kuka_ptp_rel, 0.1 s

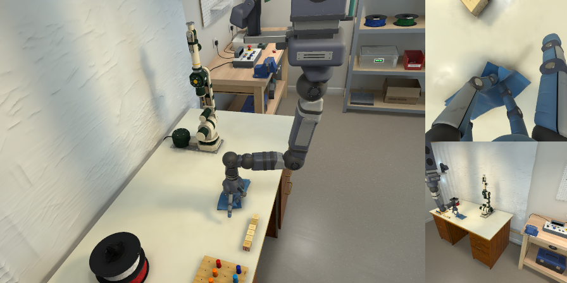R joints -12 3 98 0 -101 13, 311 65 827, 0 0 -100, 100 -1 0, 1, tips 0 -6 148, 101 0 140, 0 11 149, -101 0 140. Torso joints 634. Base. Camera 4 1033 1894, 30 -76 -57, -95 -28 -12

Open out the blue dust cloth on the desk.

PTP_REL {A1 0.31, A2 1.56, A3 -0.27, A4 0.03, A5 -1.30, A6 -0.35}
GRIP(0.0)
SET_index({index_x -1.8, index_y 0.0, index_z 0.9})
